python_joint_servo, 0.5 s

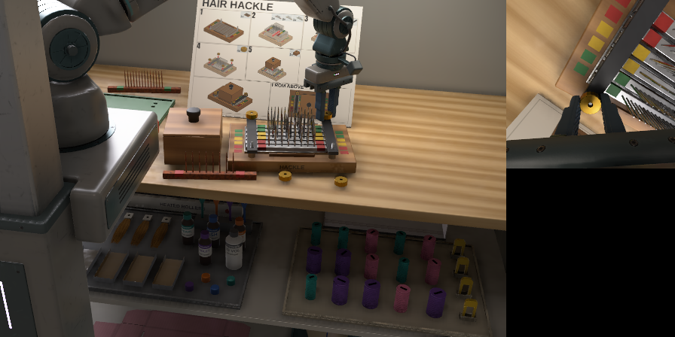R joints 42 65 1 69 -2 46 -86, 541 -421 67, 0 0 -100, -72 70 0, 26. Torso joints 585. Base. Camera -883 -466 716, 86 13 -49, 16 -99 2
arm.servo_j([0.733, 1.126, 0.023, 1.206, -0.027, 0.807, -1.504])
arm.gripper.move(0.026)
torso.move(0.585)
base.move(0.000, 0.000, 0.000)

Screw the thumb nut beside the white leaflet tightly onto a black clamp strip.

arm.servo_j([0.593, 1.140, -0.233, 1.207, 0.290, 0.828, -0.476])
arm.gripper.move(0.000)
